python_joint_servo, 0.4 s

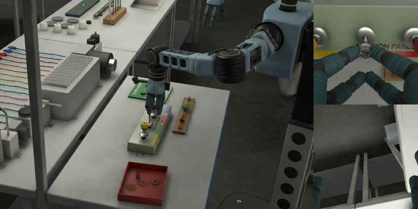R joints 112 55 -94 111 -73 98 147, 426 -204 285, 0 0 -100, 0 100 0, 112, tips 19 -66 131, 19 66 131, -19 66 131, -19 -66 131. L joints 47 94 -57 113 -91 79 -55, 375 436 119, 0 0 -100, 26 -96 0, 8, tips 19 11 131, 19 -13 131, -19 -6 130, -19 6 130. Torso joints 751. Base. Camera -331 1830 981, 40 -79 -47, -88 -48 6
right.servo_j([1.954, 0.954, -1.646, 1.945, -1.277, 1.710, 2.574])
right.gripper.move(0.112)
right.move_thumb(0.019, -0.066, 0.131)
right.move_index(0.019, 0.066, 0.131)
right.move_middle(-0.019, 0.066, 0.131)
right.move_ring(-0.019, -0.066, 0.131)
left.servo_j([0.816, 1.647, -1.003, 1.977, -1.596, 1.376, -0.955])
left.gripper.move(0.008)
left.move_thumb(0.019, 0.011, 0.131)
left.move_index(0.019, -0.013, 0.131)
left.move_middle(-0.019, -0.006, 0.130)
left.move_ring(-0.019, 0.006, 0.130)
torso.move(0.751)
base.move(0.000, 0.000, 0.000)

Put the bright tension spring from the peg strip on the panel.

left.servo_j([0.807, 1.641, -1.010, 1.972, -1.605, 1.363, -0.953])
left.gripper.move(0.000)
left.move_thumb(0.019, 0.005, 0.128)
left.move_index(0.019, -0.003, 0.127)
left.move_middle(-0.019, 0.001, 0.127)
left.move_ring(-0.019, -0.001, 0.127)
